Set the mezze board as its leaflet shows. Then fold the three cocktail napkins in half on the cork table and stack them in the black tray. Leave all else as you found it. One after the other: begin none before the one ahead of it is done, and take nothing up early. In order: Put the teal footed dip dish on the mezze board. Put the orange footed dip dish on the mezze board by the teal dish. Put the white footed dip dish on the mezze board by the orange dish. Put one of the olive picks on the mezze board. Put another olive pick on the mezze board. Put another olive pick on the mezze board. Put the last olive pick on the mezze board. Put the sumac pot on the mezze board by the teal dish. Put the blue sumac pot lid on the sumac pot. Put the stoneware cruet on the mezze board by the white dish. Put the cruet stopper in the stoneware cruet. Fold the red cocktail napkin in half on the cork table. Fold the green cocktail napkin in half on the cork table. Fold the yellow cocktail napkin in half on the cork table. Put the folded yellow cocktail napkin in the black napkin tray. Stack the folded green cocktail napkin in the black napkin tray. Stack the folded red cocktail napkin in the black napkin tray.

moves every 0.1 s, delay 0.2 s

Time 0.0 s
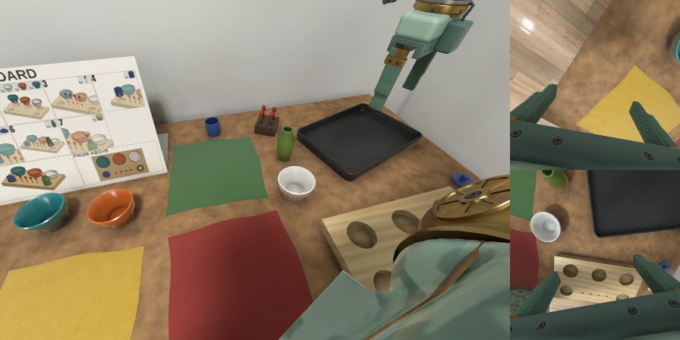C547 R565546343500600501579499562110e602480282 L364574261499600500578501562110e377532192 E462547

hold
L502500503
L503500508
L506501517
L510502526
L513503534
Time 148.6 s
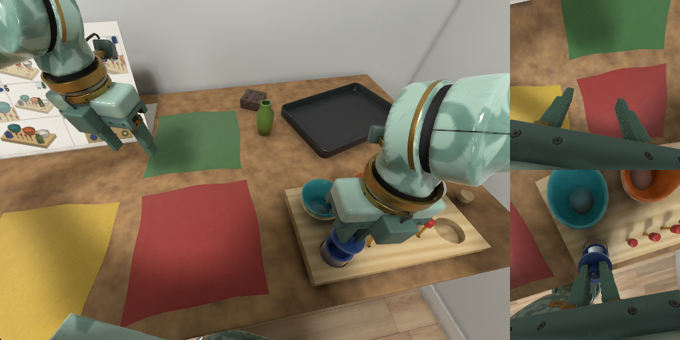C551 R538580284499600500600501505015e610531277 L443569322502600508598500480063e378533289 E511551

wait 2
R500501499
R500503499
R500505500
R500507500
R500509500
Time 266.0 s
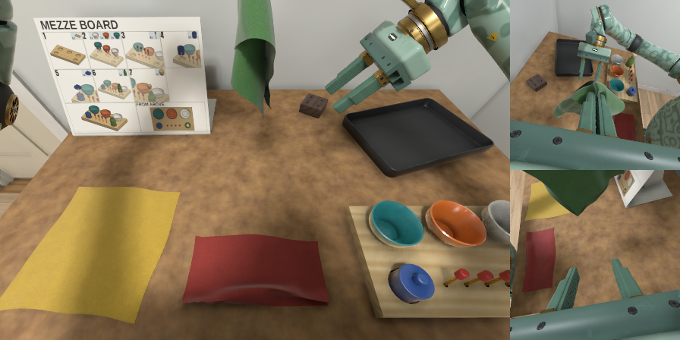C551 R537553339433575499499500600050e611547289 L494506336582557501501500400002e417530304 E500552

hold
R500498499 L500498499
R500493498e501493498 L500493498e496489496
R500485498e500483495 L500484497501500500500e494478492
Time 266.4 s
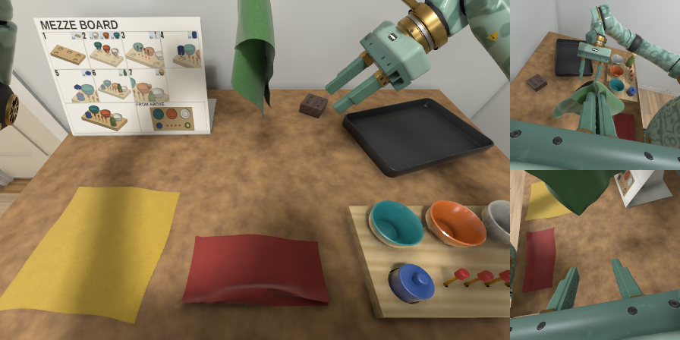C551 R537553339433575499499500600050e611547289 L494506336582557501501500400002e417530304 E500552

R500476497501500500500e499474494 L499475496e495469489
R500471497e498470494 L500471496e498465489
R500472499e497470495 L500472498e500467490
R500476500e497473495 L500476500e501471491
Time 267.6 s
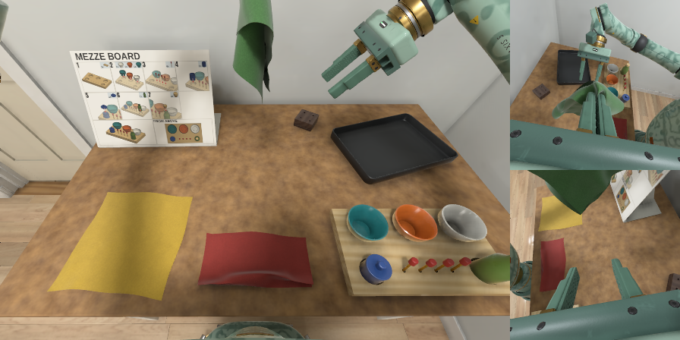C551 R537553350433574500499499600050e608544295 L494505347582557501501501400002e417525306 E500552

L500500500
R500498500
hold
hold
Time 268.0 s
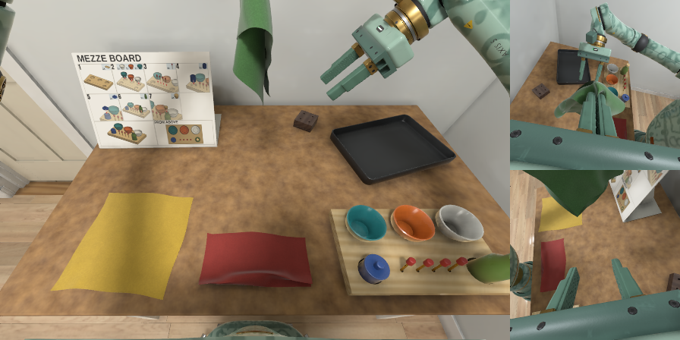C551 R537554350433574499499500600050e607544295 L494507348582558500501500400002e417525306 E500552

hold
hold
hold
hold
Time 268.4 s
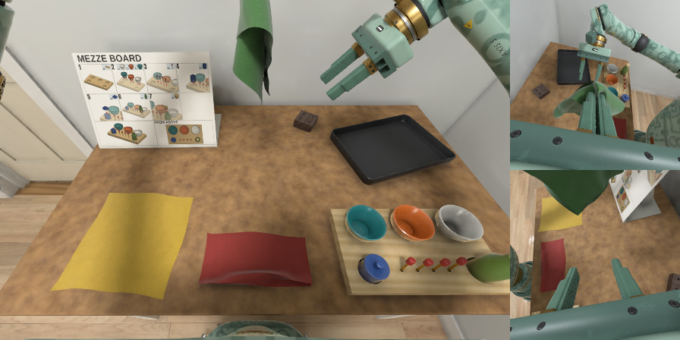C551 R537554350433574500499500600050e607544295 L494507348582558501501500400002e417525306 E500552

R500499499
hold
hold
hold
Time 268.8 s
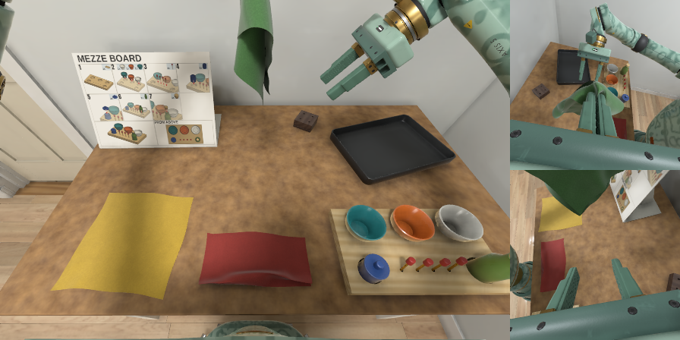C551 R537554350433574500499500600050e607544295 L494506348582558501501500400002e417525306 E500552

hold
hold
hold
hold
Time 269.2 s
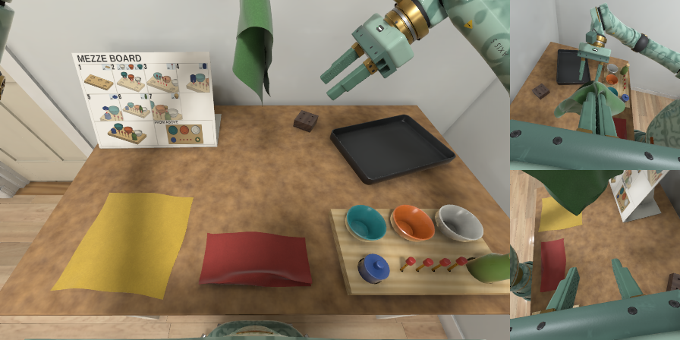C551 R537554350433574500499500600050e607544295 L494506348582558501501500400002e417524306 E500552

hold
hold
hold
R497500499500501502496
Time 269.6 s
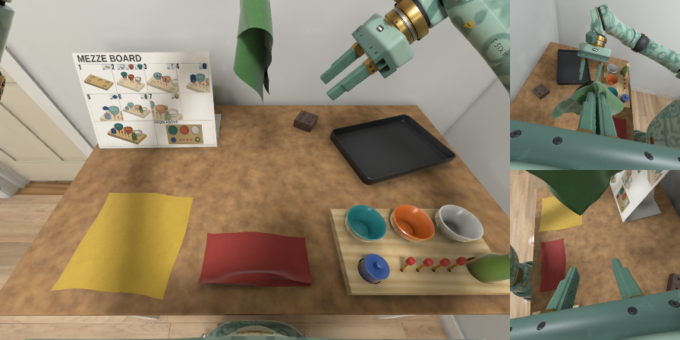C551 R537554350433574500499500600050e607544295 L494506348582558501501500400002e417524306 E500552

R494501498501503503500
R490502496502506506500
R486502495503508508496
R482503495503510510500
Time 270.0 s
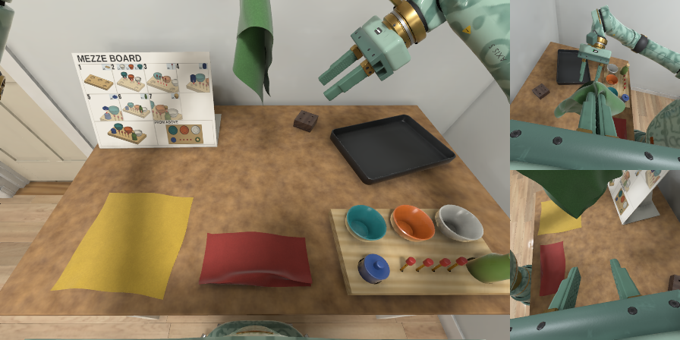C551 R535554350431572502502499600046e608545294 L494506348582558501501500400002e417524306 E500552

R481504495504511511500
R480505494504511512500
R481504494504511512500
R481503494503511512500
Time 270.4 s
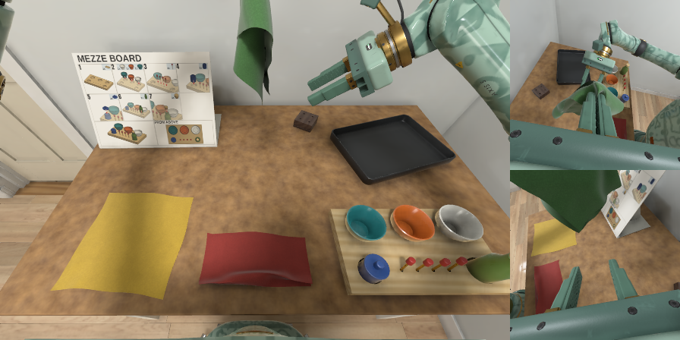C551 R528556348423561516517496598042e611553290 L494506348582558500501500400002e417524306 E500552

R481504494503511512500
R481504494504511512500
R481504494504511512500
R481503494504511512500
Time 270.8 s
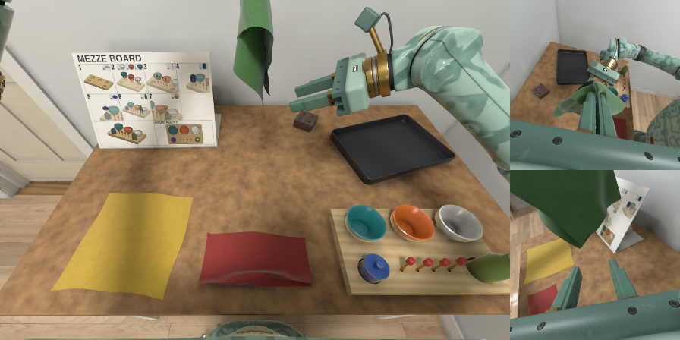C551 R521558346418548530532496595042e613562284 L494506348582558500501500400002e417524306 E500552

R482503494504511512500
R483503495504510511500
R486503495503509510500
R489501496502507507500
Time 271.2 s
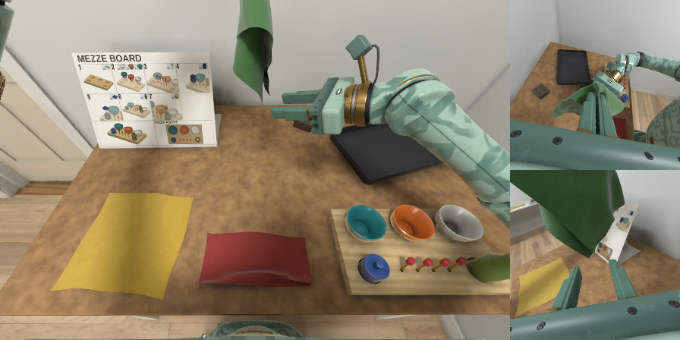C551 R512560344417530547549498587042e612571280 L494506348582558501501500400002e417524306 E500552

R493500498502505504500
R497500499
hold
hold
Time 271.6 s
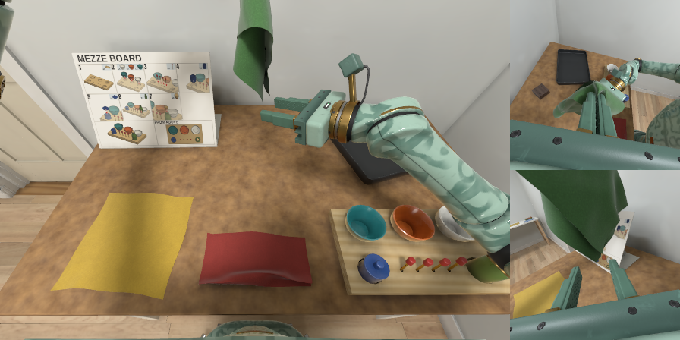C551 R508560343420521556557500582042e607581277 L494506348582558501501500400002e417524306 E500552

R498501501
R495501503
R492501506
R489501508
R487501509
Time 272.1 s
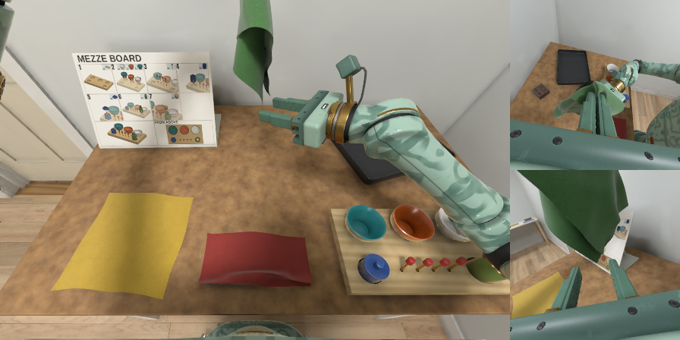C551 R508561343420521556557500582042e605582277 L494506348582558501501500400002e417524306 E500552

R488501509
R491501507
R494501504
R497500501
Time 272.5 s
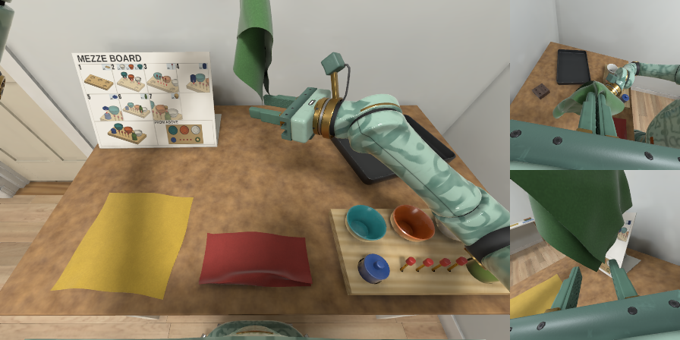C551 R503561347420521556557500582042e600582281 L494506348582558501501500400002e417524306 E500552

hold
hold
hold
hold
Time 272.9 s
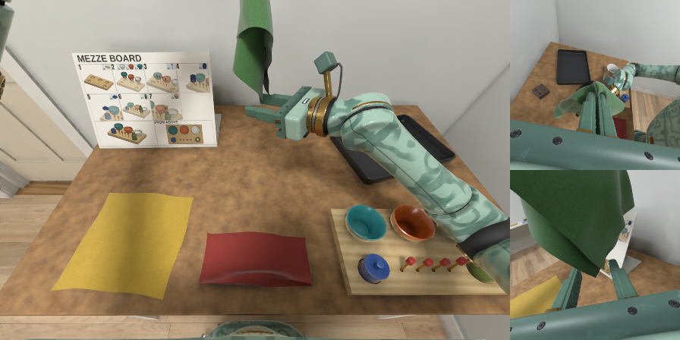C551 R501562349420521556557500582042e598583282 L494506348582558501501500400002e417524306 E500552

R500500500500500501496
hold
R500499499500500500496
hold
R500499499500500500496
hold
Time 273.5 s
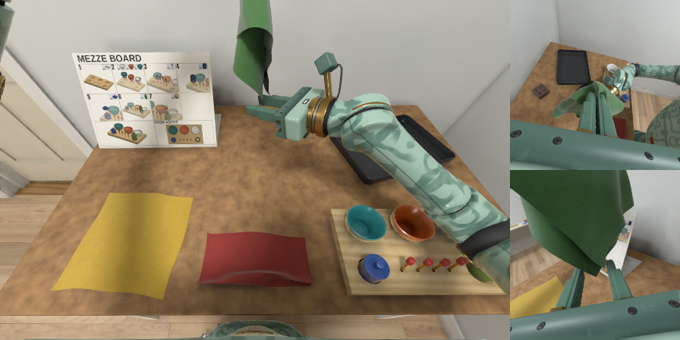C551 R501562349420521556557500582034e598583282 L494506348582558501501500400002e417524306 E500552

R500500500500500500496
hold
R500499499500500500496
R500499499
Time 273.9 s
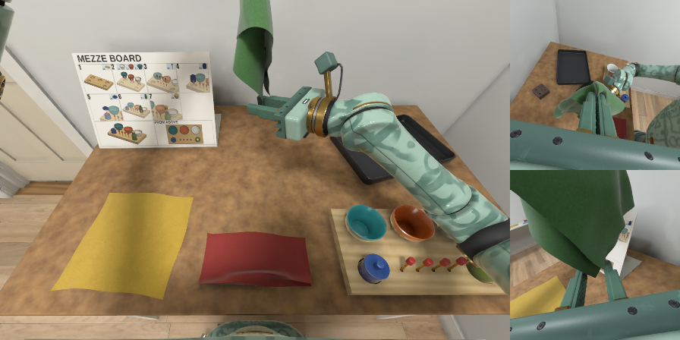C551 R501562349420521556557500582026e598583282 L494506348582558501501500400002e417524306 E500552

R500499499500500500496
hold
R500500500500500500496
hold
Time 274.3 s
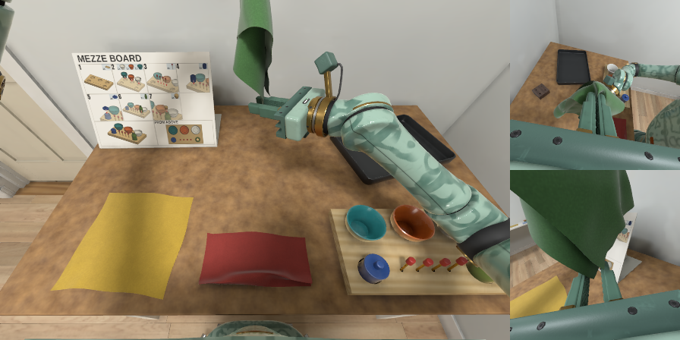C551 R501562349420521556557500582018e598583282 L494506348582558501501500400002e417524306 E500552

R500499499500500500496
hold
R500499499500500500497
hold
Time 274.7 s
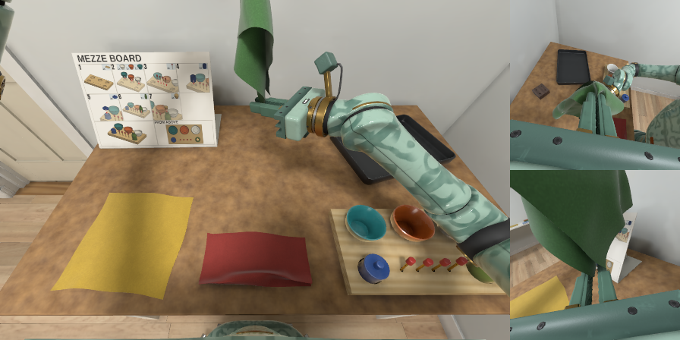C551 R501562349420521556557501582010e598583282 L494506348582558501501500400002e417524306 E500552

R500500500500500500497
hold
hold
hold
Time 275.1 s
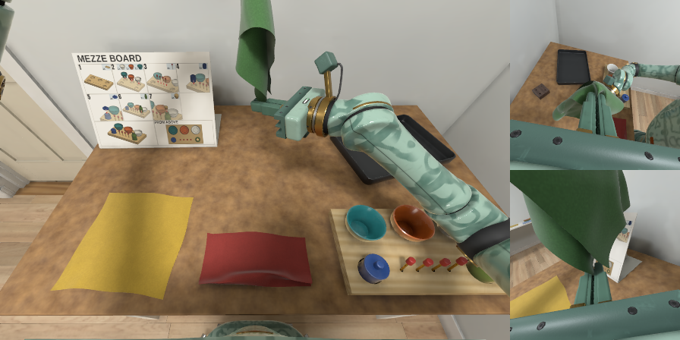C551 R501562349420521556557501582001e598583282 L494506348582558501501500400002e417524306 E500552

hold
R500499499501500500506
hold
R500500499500500500500
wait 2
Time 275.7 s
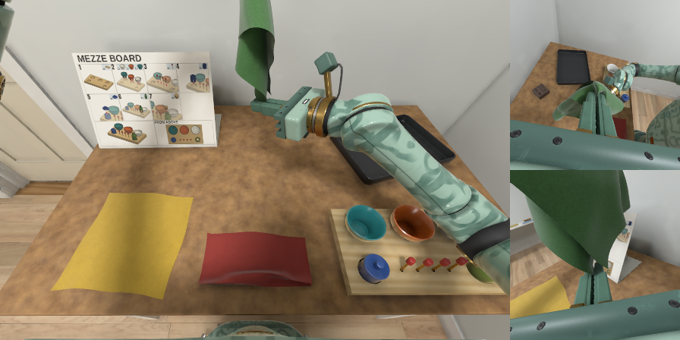C551 R501562349420521556557500582002e598583282 L494506348582558501501500400002e417524306 E500552

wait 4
R502497499500499499500 L498500499
R506494498499497498500 L496502499
R510491497498495497500 L493504499
R514488497498493496500 L491505499
R517485496497491495500 L488506499
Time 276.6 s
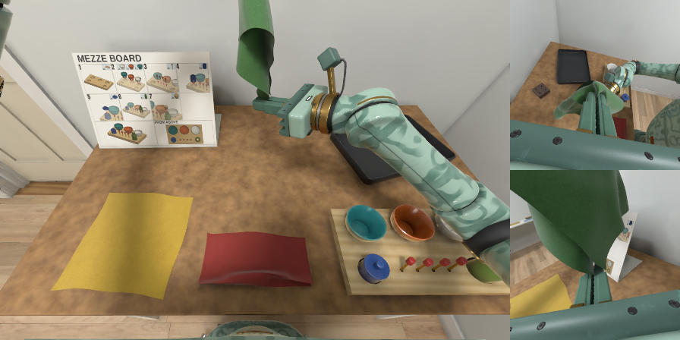C551 R502560348418523553555500584002e600581282 L493507348582557501501500400002e416525306 E500552

R519483495497490494500 L487508500
R519481496497490494500 L486508499
R517479496497490494500 L486508499
R515478497497489493500 L486508499
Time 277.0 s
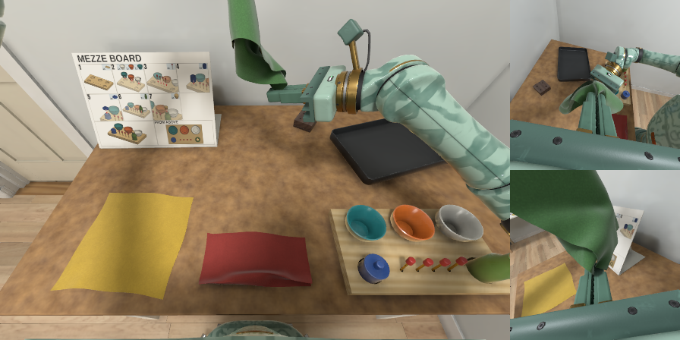C551 R510554347415531542544499590002e608569285 L488510348582557501501500400002e412528305 E500552

R513478497497489493500 L486508499
R511478498498490494500 L486507499
R509477498499490494500 L486508500
R507475499499490493500 L487508499
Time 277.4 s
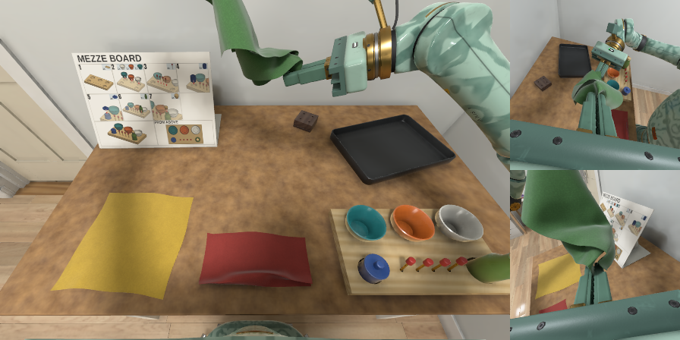C551 R516545345413540527530500596002e611559288 L482514347582557501501500400002e408531304 E500552

R506474499499490493500 L487508499
R506474500499490494500 L486508499
R507474500499490494500 L486507499
R507476500499491494500 L487507499
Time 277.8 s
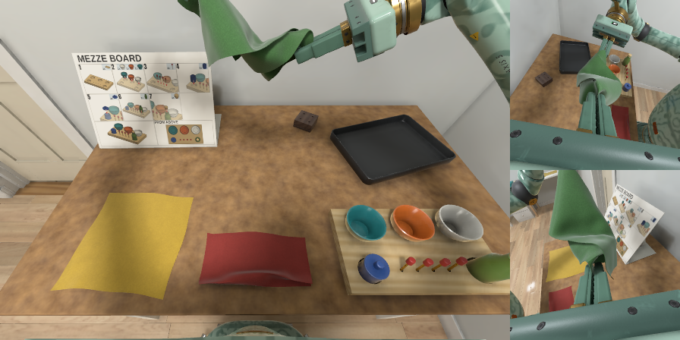C551 R519535345414549514515499599002e609548293 L477517347582558501501500400002e404534302 E500552

R505478499499492494500 L489506499
R504484499499494496500 L492504499
R503489500499496497500 L495502499
R502495500 L498501500
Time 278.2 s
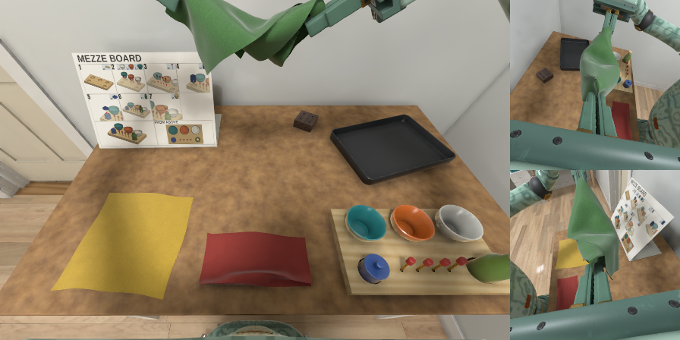C551 R521525345417556502502500600002e604538298 L471520347582558501501500400002e400536300 E500552

hold
hold
L500500499501500500500
hold
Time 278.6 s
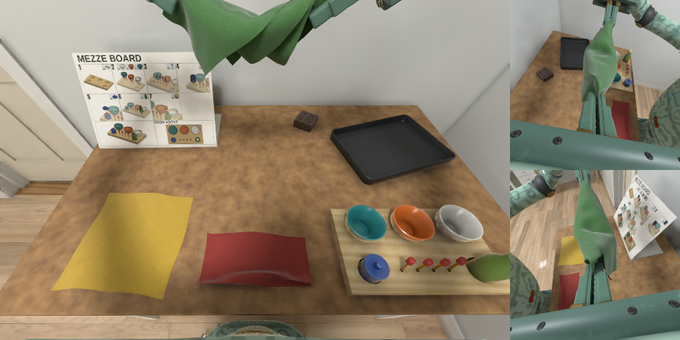C551 R522524345418557500500500600002e602534299 L471521347582558500501500400002e399536299 E500552

hold
L500499499
hold
hold
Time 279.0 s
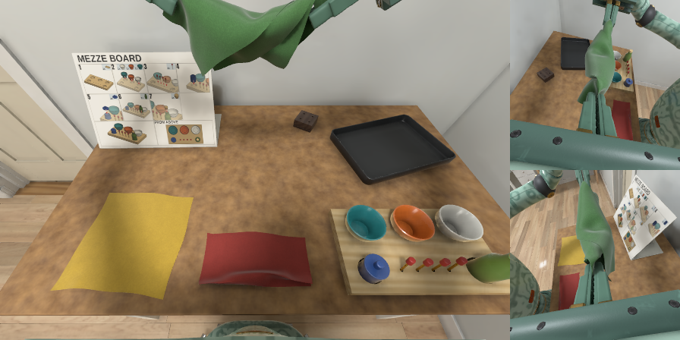C551 R522524345418557500500500600002e602535299 L471521347582558501501501400002e399537299 E500552

hold
hold
hold
hold
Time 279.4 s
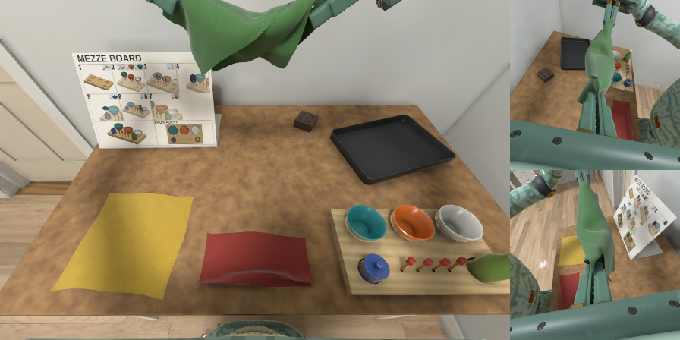C551 R522524345418557500500500600002e602535299 L471521347582558501501500400002e399537299 E500552

hold
hold
hold
hold
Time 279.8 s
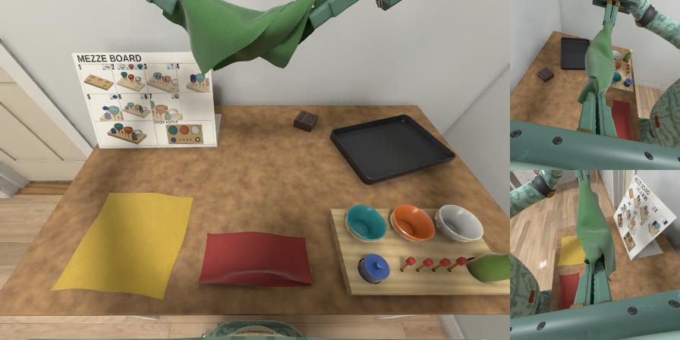C551 R522524345418557500500500600002e602535299 L471521347582558501501500400002e399537299 E500552

R499500499 L496501499500500500540
R498501499 L491502499500500500540
R497501499500499499500 L483506499500500500540
R496502499 L479510500500500500540
